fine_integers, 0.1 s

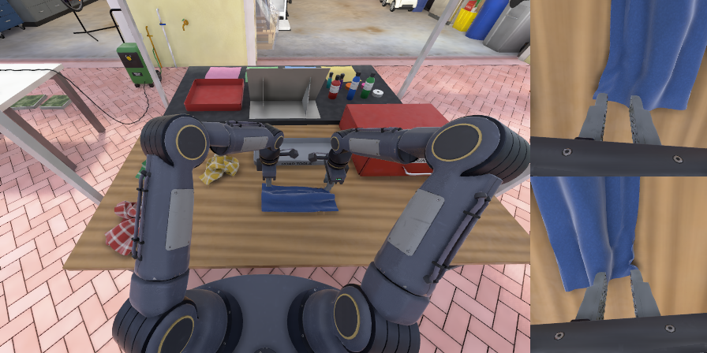R 504 -248 68, 0 0 -100, 100 0 0, 25. L 521 -16 68, 0 0 -100, -100 0 0, 24. Base. Head 0 52. Camera 49 -1 693, 62 0 -78, 0 -100 0
50438,-24842,6767,22202,22197,-35,2534,52113,-1556,6830,22213,-22191,-45,2379,0,0,0,-13,8998

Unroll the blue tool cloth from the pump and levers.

50838,-25037,5441,22210,22196,65,2234,53026,-1305,5456,22225,-22182,-26,2079,6,16,-1,-10,8996
